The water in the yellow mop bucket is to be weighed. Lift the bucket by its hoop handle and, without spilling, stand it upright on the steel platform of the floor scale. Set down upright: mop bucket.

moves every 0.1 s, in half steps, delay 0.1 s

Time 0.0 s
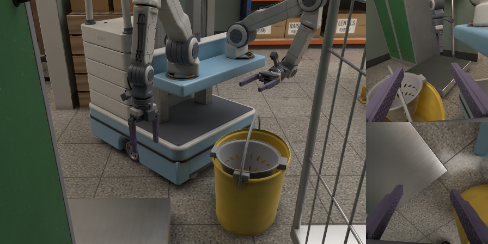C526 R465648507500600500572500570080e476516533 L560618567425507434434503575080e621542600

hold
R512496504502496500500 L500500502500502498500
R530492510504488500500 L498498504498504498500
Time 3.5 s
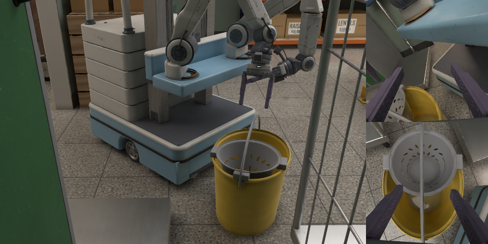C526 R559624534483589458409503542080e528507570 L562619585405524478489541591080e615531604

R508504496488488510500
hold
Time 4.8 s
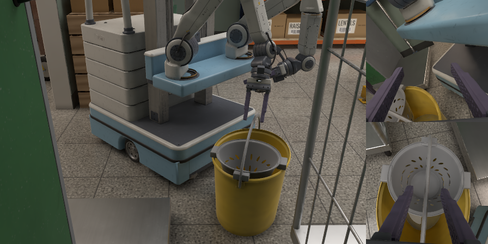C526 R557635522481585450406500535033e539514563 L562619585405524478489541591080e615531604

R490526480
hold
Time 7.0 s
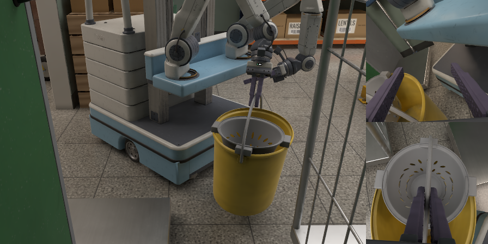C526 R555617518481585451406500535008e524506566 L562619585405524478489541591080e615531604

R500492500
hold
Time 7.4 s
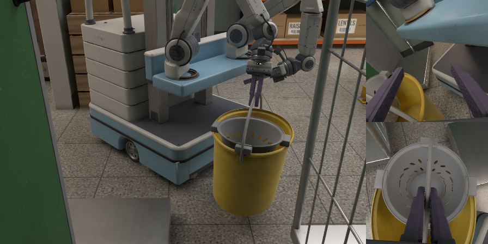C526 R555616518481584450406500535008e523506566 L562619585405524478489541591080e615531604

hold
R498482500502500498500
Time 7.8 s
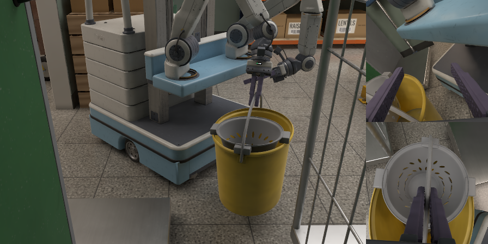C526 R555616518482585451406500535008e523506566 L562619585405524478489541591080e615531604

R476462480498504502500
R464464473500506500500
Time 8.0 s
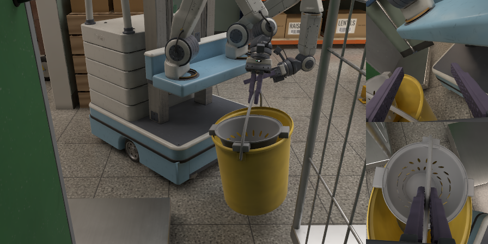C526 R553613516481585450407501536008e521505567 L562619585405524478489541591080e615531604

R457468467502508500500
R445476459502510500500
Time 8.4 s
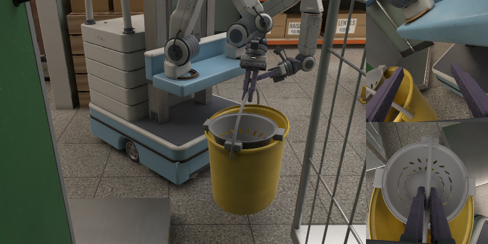C526 R546610511480586453408500539008e515503567 L562619585405524478489541591080e615531604

R409490437496514502500
R399494430498514500500
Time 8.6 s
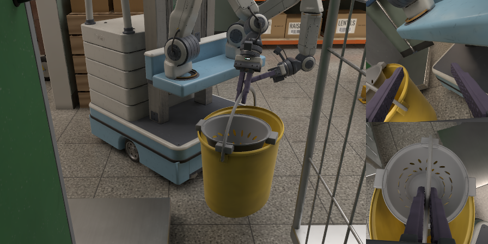C526 R540609506477585452410500543008e513503566 L562619585405524478489541591080e615531604

R387494426500516500500
R379494424502516500500
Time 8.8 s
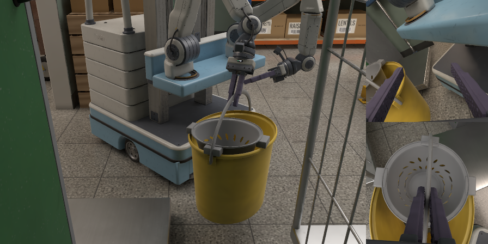C526 R532609500476585453411500546008e510503565 L562619585405524478489541591080e615531604

R373494424502518500500
R369492424498518502500
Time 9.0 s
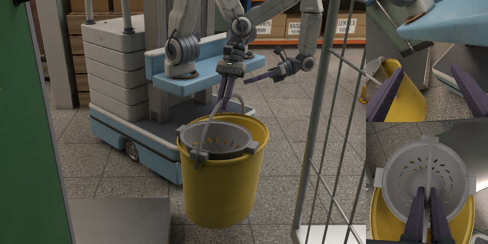C526 R523609494474586455413500550008e508502564 L562619585405524478489541591080e615531604

R367492426498518502500
R367492430498516502500
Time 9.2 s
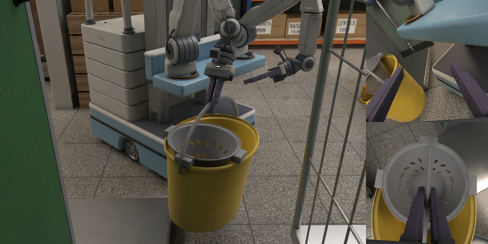C526 R512609488472585456416500554008e506503562 L562619585405524478489541591080e615531604

R365492432500516500500
R365492436500516500500
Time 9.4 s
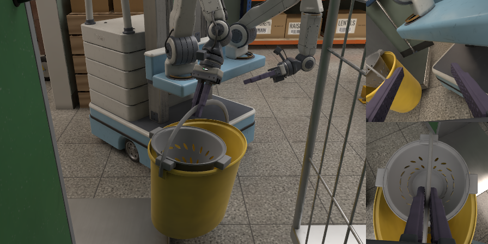C526 R502609482469585457418500558008e504503559 L562619585405524478489541591080e615531604

R363492438500514500500
R359492442498514500500
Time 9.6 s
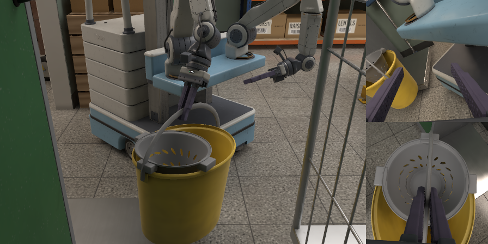C526 R492609477468586459421500561008e502503556 L562619585405524478489541591080e615531604

R357490446496514502500
R355490452496514502500
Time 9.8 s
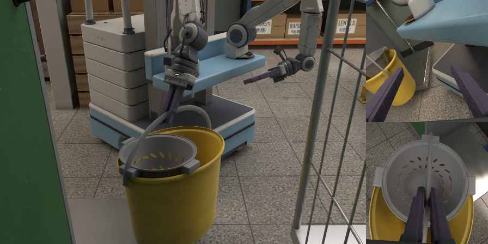C526 R481609472467586460423500564008e499504552 L562619585405524478489541591080e615531604

R355492456498512502500
R355494462500512500500
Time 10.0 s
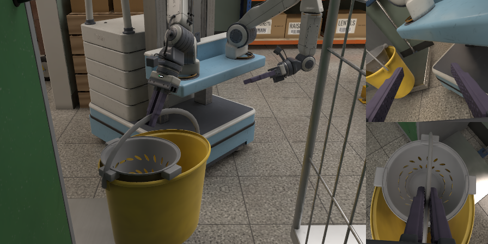C526 R469609468465585460425500566008e496505549 L562619585405524478489541591080e615531604

R355494466500512500500
R354492474500512500500
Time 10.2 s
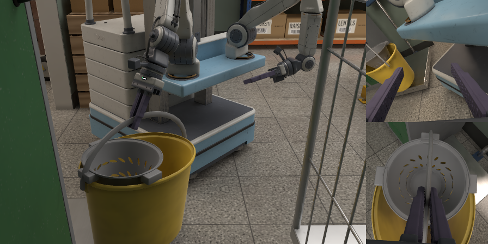C526 R458609465464585462427500569008e492507545 L562619585405524478489541591080e615531604

R356490476498512502500
R364490482498510502500
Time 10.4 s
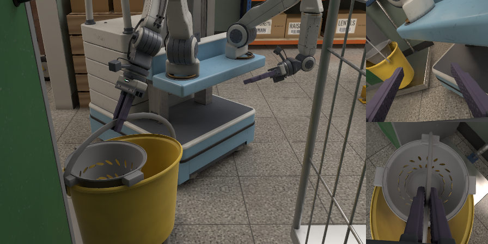C526 R447610463463586464430500571008e487509542 L562619585405524478489541591080e615531604

R374494486498508502500
R388504492500508500500
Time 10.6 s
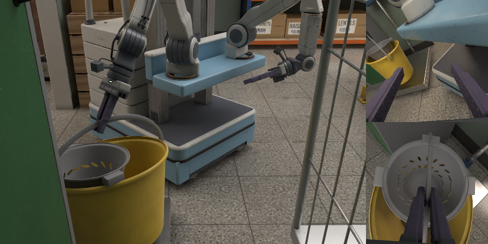C526 R436609461461585464432500573008e483511540 L562619585405524478489541591080e615531604

R402512496500508500500
R416520499
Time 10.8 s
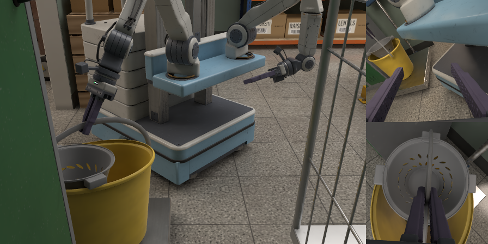C526 R427610461461585465433500574008e479513538 L562619585405524478489541591080e615531604

R430524499500506500500
R442526499
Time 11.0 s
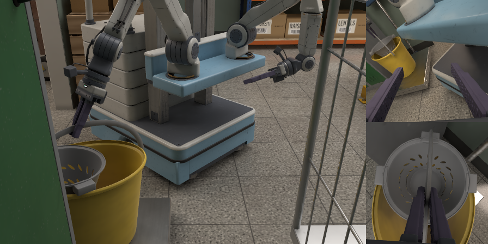C526 R420613461461586466434500576008e475515535 L562619585405524478489541591080e615531604

R454526499
R468524501
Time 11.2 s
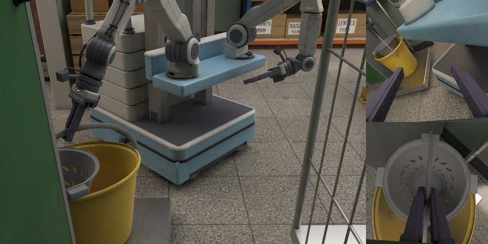C526 R415615460460585466435500576008e472517533 L561619585405524478489541591080e615531604

R482526504
R492524504
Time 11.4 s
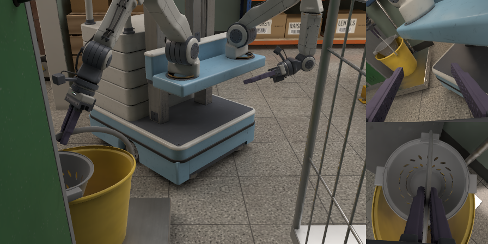C526 R413617460459585466435500576008e470519532 L562619585405524478489541591080e615531604

R498526504500502500500
R504526508
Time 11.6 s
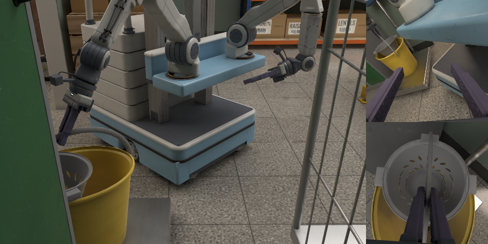C526 R412617459459584465435500576008e469520532 L561619585405524478489541591080e615531604

hold
R508524510
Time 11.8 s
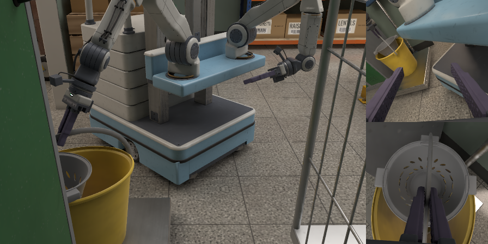C526 R411617459459584464436501576008e468520532 L562619585405524478489541591080e615531604

hold
hold
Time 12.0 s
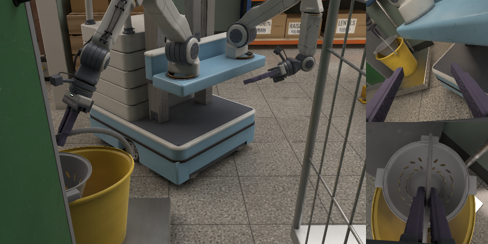C526 R411617459459584464436501577008e469520532 L562619585405524478489541591080e615531604

hold
R508522512504500498540
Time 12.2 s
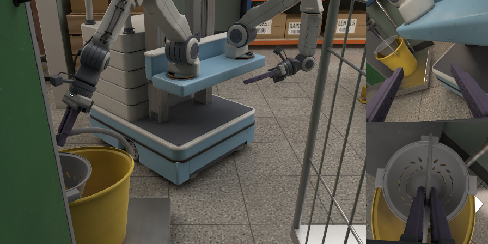C526 R411617459459584464436501577008e469520532 L562619585405524478489541591080e615531604

R506526510504500498540
R506508506502500500540
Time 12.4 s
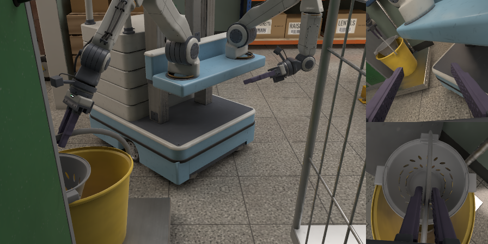C526 R412620460459585466436500577031e468520531 L562619585405524478489541591080e615531604

R504476504502502502534
R506448506502502504500
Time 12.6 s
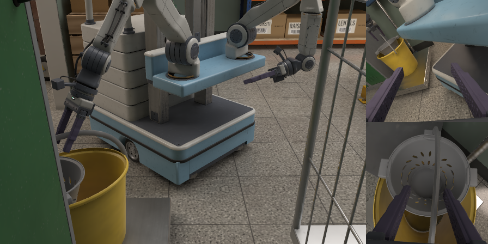C526 R412620460459584466436500577069e468521531 L562619585405524478489541591080e615531604

R508424508502504506500
R508406508500504508500
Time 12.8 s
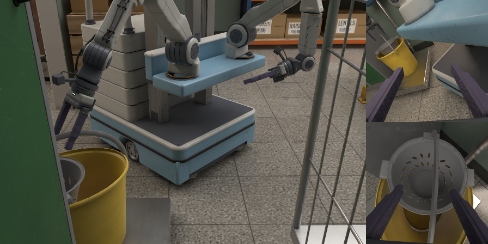C526 R412616461458584466436499577080e470519532 L562619585405524478489541591080e615531604

R510400510500504510500
R508410508500504508500
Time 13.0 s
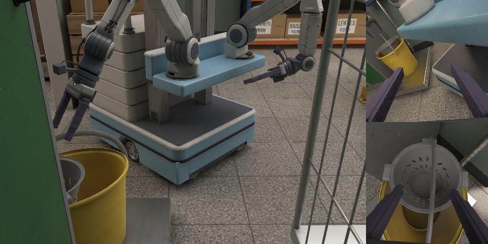C526 R413608461455583467437497578080e472516535 L561619585405524478489541591080e615531604

R506428506500504508500
R504454504
